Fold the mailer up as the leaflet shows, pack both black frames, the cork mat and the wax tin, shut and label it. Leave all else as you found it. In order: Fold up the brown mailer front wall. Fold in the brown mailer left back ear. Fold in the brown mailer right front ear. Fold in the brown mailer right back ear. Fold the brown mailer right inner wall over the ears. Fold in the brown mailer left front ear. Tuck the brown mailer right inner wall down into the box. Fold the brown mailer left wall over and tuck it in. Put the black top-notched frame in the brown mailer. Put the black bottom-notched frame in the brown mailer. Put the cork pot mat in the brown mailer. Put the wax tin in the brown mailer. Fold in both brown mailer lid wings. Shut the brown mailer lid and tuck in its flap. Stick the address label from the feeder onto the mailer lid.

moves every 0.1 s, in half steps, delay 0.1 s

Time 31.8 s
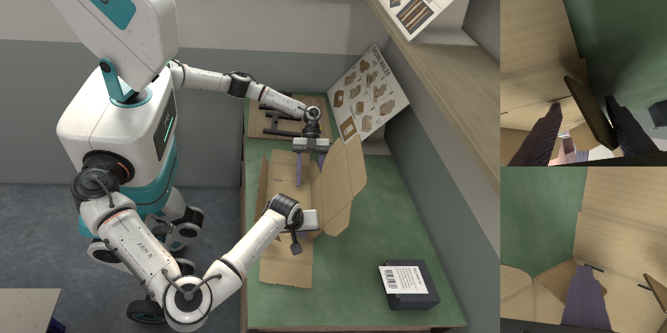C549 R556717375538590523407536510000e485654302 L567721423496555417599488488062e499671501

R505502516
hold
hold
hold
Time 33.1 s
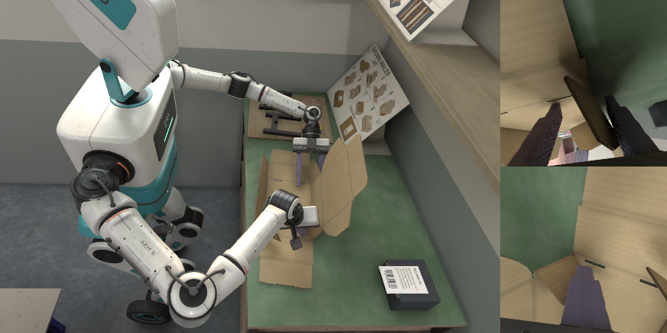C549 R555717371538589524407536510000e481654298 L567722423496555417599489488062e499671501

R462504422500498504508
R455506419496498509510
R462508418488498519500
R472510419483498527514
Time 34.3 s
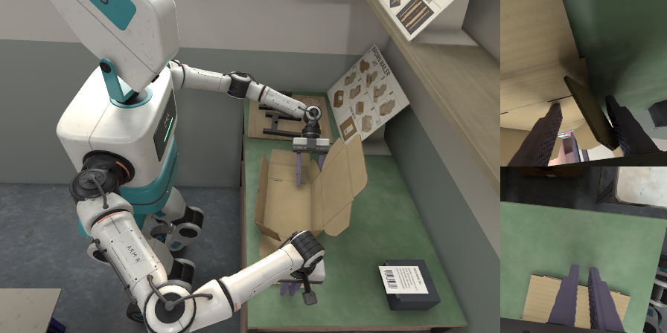C549 R540724329498600501400498502014e476650293 L567722423496555417599488488062e499671501

R503522512
R503510517
R505510523
R505510527
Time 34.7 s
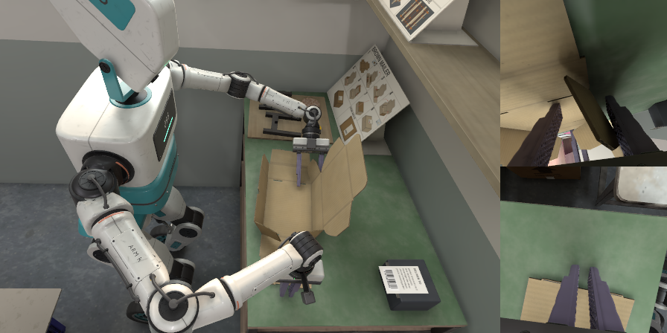C549 R540726331499600499400499503014e477650294 L567722423496555417599488488062e499671501

R502510522
hold
hold
R500502512502498485500
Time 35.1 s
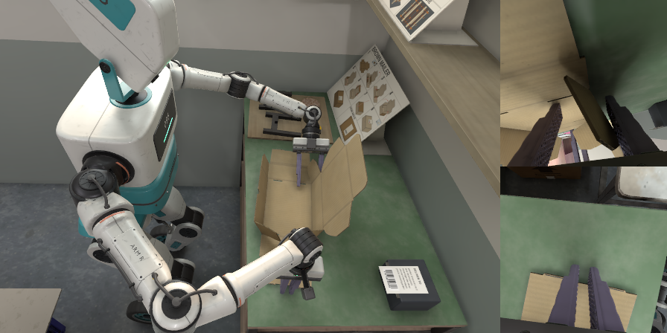C549 R540726332499600499400499503014e478650294 L567722423496555417599488488062e499671501

R499496510502498468500
R498490513502506461500
R499486514504516465500
R500488512519526477500
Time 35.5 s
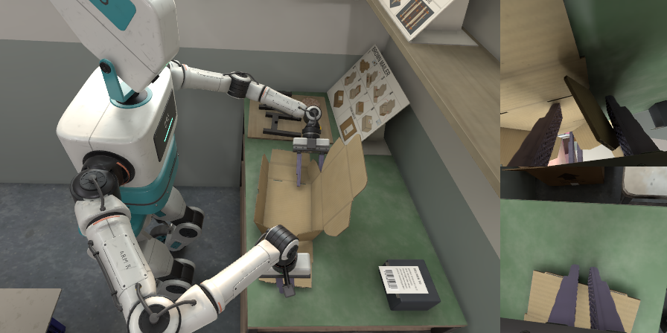C549 R540724332524597497404525509014e467650286 L567722423496555417599489488062e499671501

R504492510536532490500
R505494511553520503500
R508490516566504509500
R514488527568494508500
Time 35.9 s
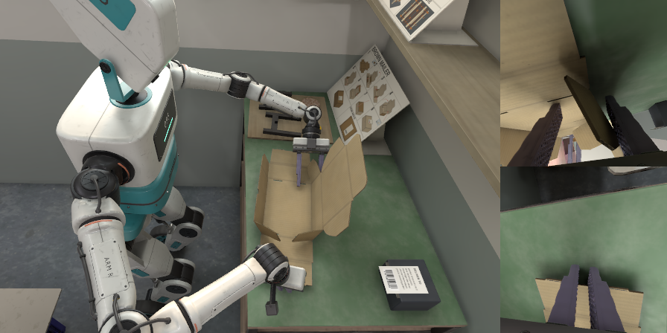C549 R540722333525593527406516531014e457651281 L567722423496555417599488488062e499671501

R517486536563490504513
R519484554546490495500
R511486564525492487536
R498478567502490480500
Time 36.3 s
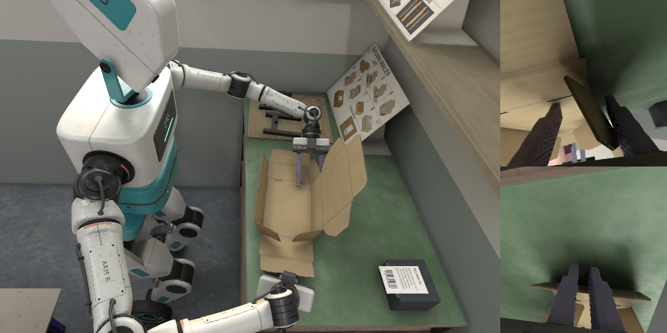C549 R543719342524578558404508528037e456655281 L567722423496555417599489488062e499671501

R483472564481490476540
R472470566467496476529
R466468563461500475536
R459470560459506478500
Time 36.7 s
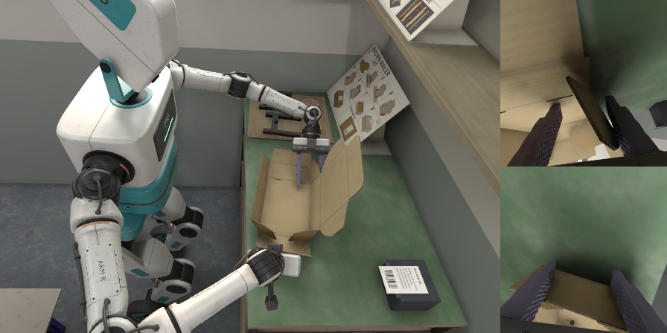C549 R537713355536584542407530520100e454652280 L567722423496555417599489488062e499671501

R459474556458512481528
R463482551461516486500e578492539
R466492544465520493500e597492556
R472498538473520498500
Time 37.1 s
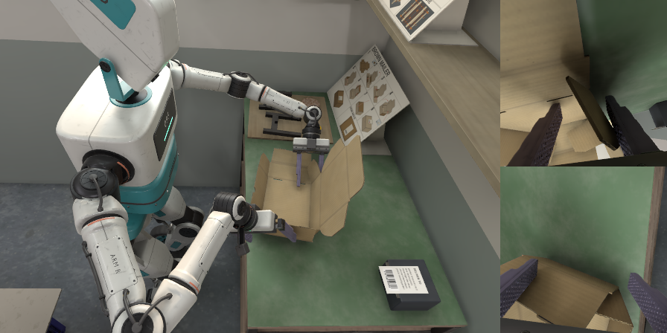C549 R528709366548587511413546520128e470650288 L567722423496555417599489488062e499671501

R477500531478516499500
R487500517488508500500
R497502507496502500500
hold
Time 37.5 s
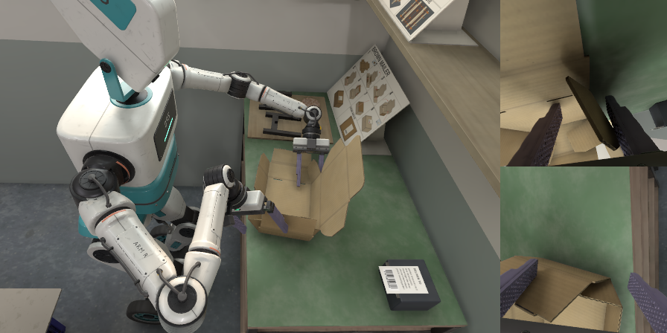C549 R524708370550587498416549522128e480650297 L567722423496555417599489488062e499671501

hold
R500502516495508503500
R496500533490518504500 L498534504507500496460
R495500538488520503500 L500536504506502499460
